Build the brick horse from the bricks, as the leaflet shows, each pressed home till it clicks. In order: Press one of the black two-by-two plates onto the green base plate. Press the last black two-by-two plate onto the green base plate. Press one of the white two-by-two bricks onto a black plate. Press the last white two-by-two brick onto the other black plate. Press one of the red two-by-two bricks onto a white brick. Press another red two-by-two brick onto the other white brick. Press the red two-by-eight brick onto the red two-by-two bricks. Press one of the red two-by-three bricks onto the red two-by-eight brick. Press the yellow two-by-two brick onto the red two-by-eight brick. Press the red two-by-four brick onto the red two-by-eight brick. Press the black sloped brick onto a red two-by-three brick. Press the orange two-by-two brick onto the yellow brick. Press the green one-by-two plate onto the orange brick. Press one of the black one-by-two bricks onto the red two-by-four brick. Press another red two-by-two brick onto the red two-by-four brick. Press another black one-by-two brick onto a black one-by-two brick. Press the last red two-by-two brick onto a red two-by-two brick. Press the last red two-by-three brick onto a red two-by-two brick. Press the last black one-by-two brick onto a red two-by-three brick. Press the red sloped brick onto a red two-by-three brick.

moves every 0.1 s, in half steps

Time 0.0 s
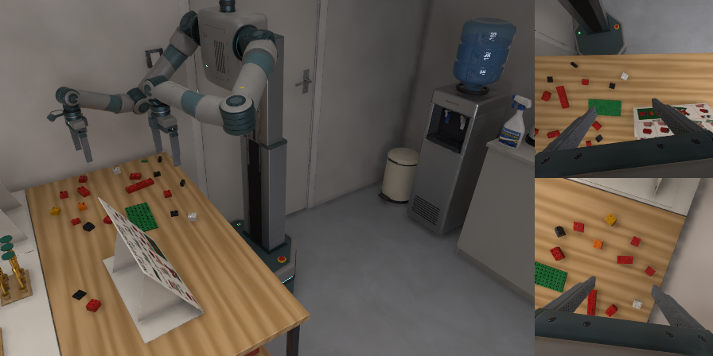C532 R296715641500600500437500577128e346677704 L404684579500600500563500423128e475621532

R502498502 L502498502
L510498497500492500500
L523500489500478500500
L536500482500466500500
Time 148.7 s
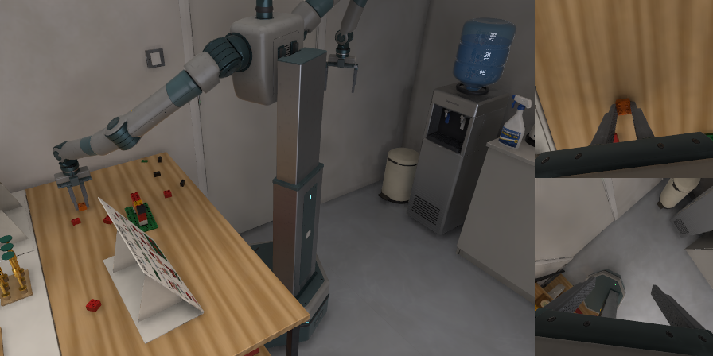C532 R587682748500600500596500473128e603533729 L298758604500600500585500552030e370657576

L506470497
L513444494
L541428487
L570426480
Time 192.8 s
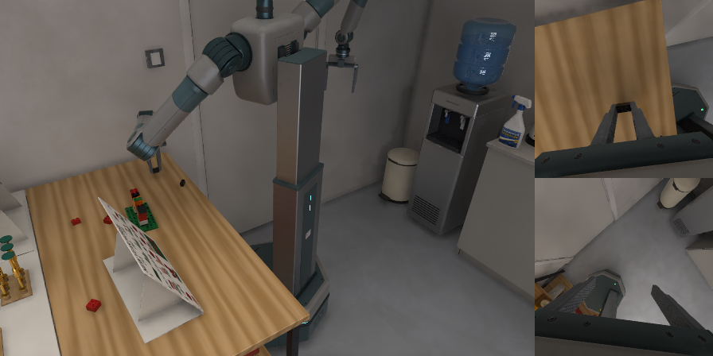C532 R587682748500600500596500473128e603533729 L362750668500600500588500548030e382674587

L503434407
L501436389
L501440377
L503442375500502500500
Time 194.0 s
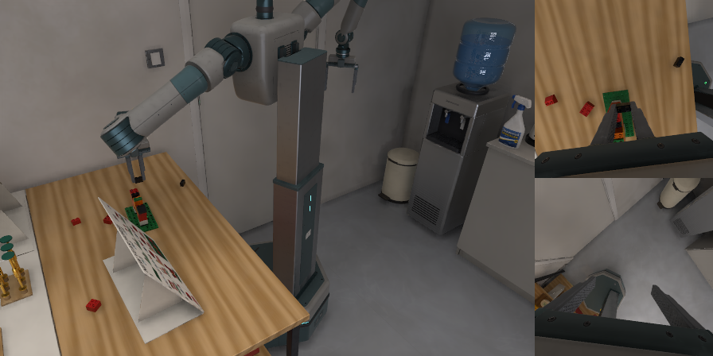C532 R587682747500600500596500473128e603533729 L362726606500600500589500546030e386638530

L501486393
L502496417
L502506449
L501512476
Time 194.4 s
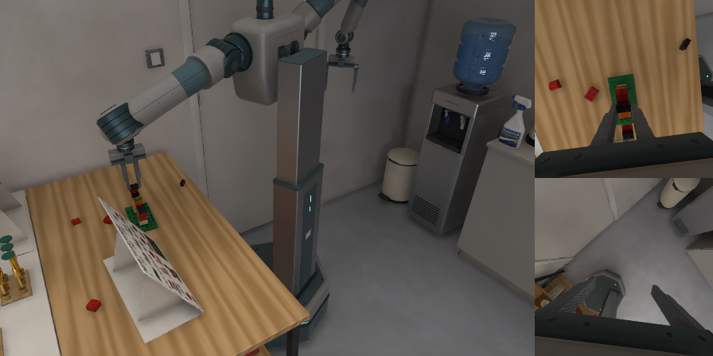C532 R587682747500600500596500473128e603533729 L362726593500600500589500546030e390623521

L501510492
hold
hold
L500500500
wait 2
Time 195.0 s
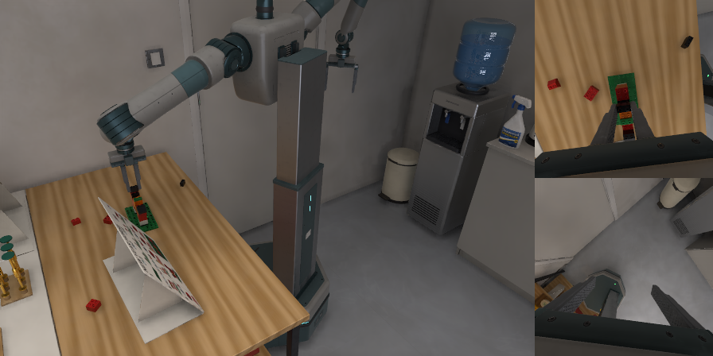C532 R587682747500600500596500473128e603533729 L362727592500600500589500546030e390624521

L500504502
L500508502
L500510502
L500506502500500502500
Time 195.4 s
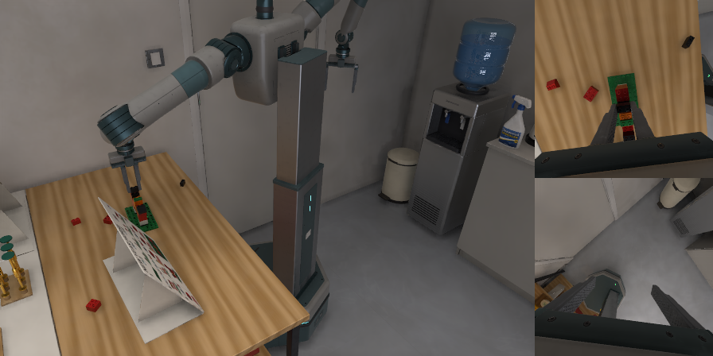C532 R587682747500600500596500473128e603533729 L362729592500600500589500546030e390625521

hold
hold
hold
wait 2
L502502498
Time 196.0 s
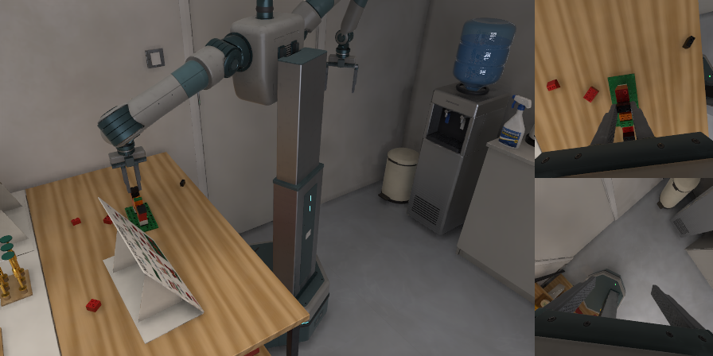C532 R587682747500600500596500473128e603533729 L362729593500600500589500546030e390625521

L502504498
L502506498
L502506498
L502508500
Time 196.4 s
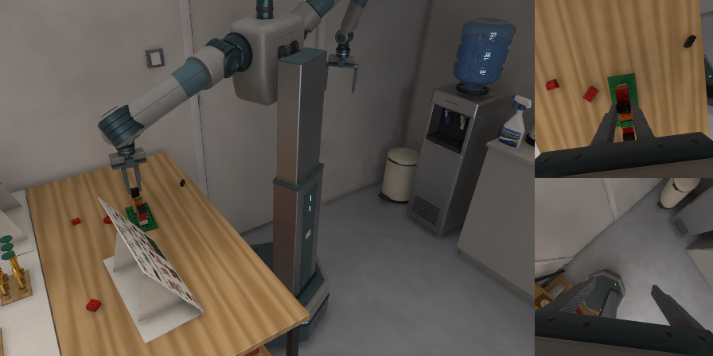C532 R587682747500600500596500473128e603533729 L362730592500600500589500546030e390625521

L502508500
L502512500
L502514500
hold
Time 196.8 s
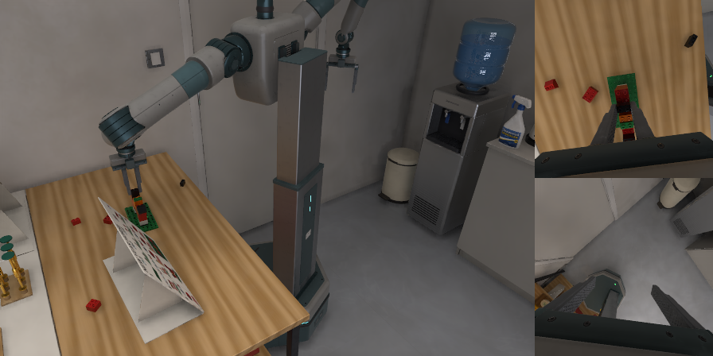C532 R588682747500600500596500473128e603533729 L362731592499600500589500546030e390626521

hold
L502504500
L502500500
hold
hold
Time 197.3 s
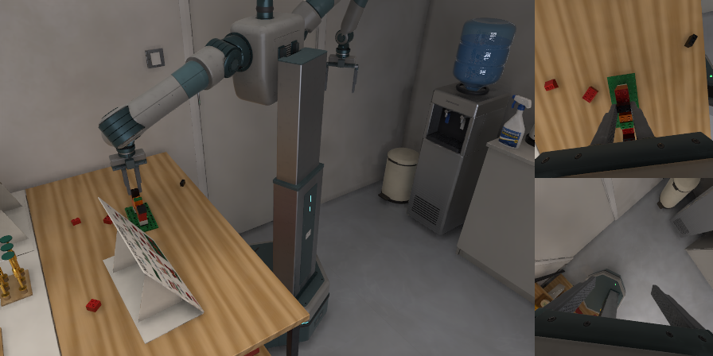C532 R587682747500600500596500473128e603533729 L362731592499600500589500546030e390626521

hold
hold
L502500500500500500514
L502500500500500500513
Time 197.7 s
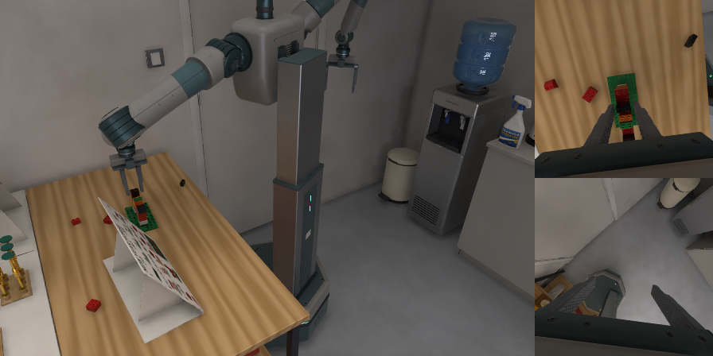C532 R587682747500600500596500473128e603533729 L362731592500600500589500546044e390626521

hold
hold
L500484500
L498460498
L486446488500496500500
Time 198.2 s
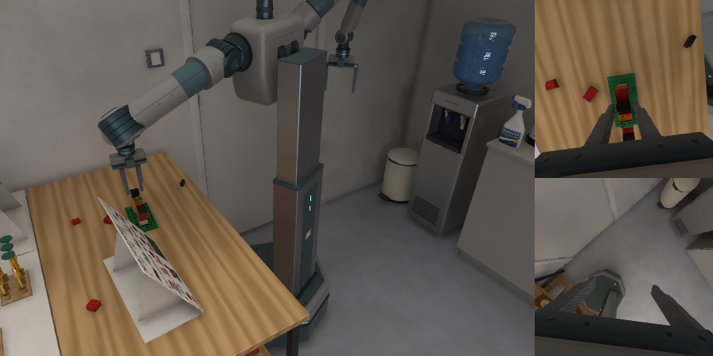C532 R587682747500600500596500473128e603533729 L362729592499600500589500546043e390625521

L472452471500492500500
L453470447500482500500
L435488425500466500500
L422500407500448500511
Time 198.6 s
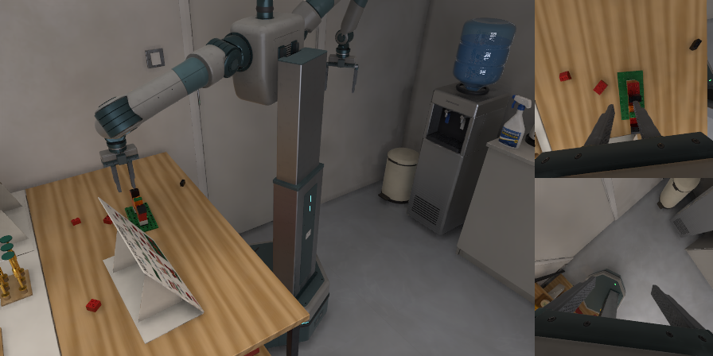C532 R587682747500600500596500473128e603533729 L355723585500600500584500554043e391617518

L417506393500436500500
L420508385500430500500
L423508380500428500500
L433512377500424500500
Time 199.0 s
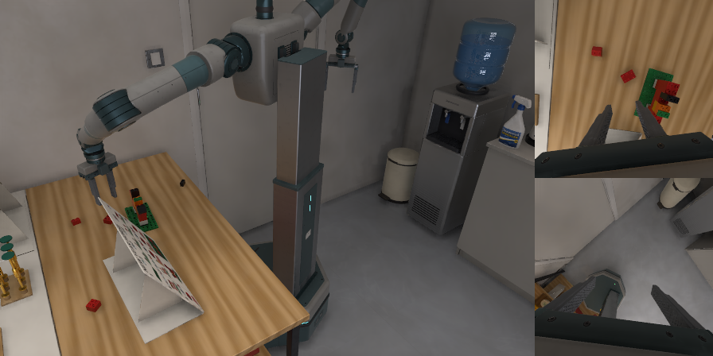C532 R587681747500600500596500473128e603533729 L341725567500600500557499582054e392611517

L442514372500422502500
L454518367498420502500
L464520365498418502500
L476524362498418500500
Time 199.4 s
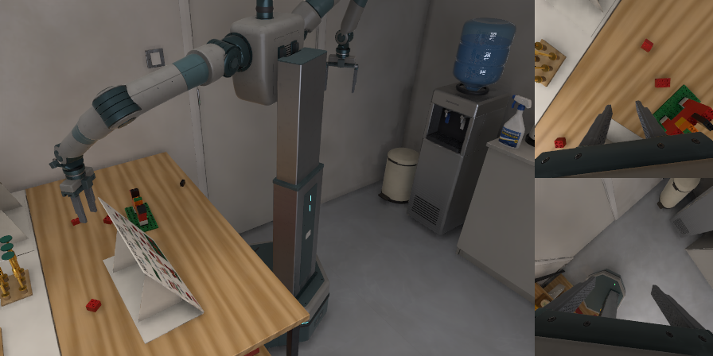C532 R587681747500600500596500473128e603533729 L332728545500600501514499599054e392608516

L488528362498416500500
L502534363498416500500
L514536365498418502500
L526538366498420502500
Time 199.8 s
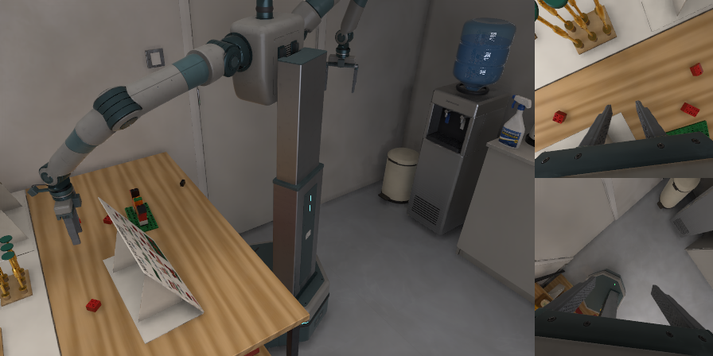C532 R587681747500600500596500473128e603533729 L331734522501600501465499594054e393609515

L537540369498422502500
L545542374498424500500
L556542377498426500500
L562542382498430500500
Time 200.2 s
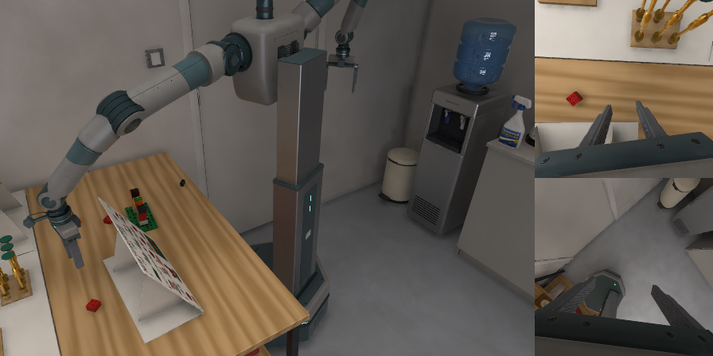C532 R587681747500600500596500473128e603533729 L337741500500600501428499569054e395613514

L571544385498432500500
L574542391498438500500
L578542396498446500500
L574534409498460500500
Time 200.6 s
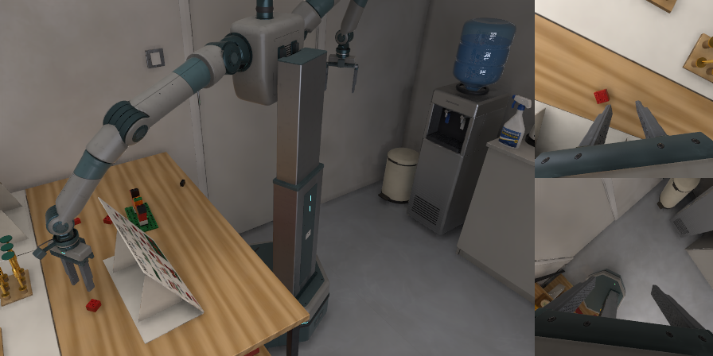C532 R587681747500600500596500473128e603533729 L349749481500600501407500538054e399620513

L564528428
L544518450
hold
hold
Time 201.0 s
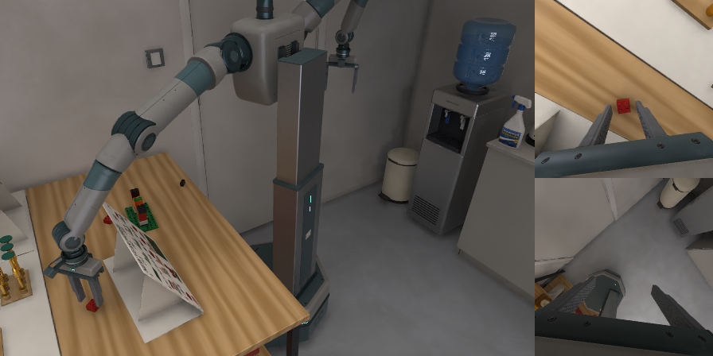C532 R588681747500600500596501473128e603533729 L358753471500600501404499529054e402627513

hold
hold
hold
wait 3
L502496504
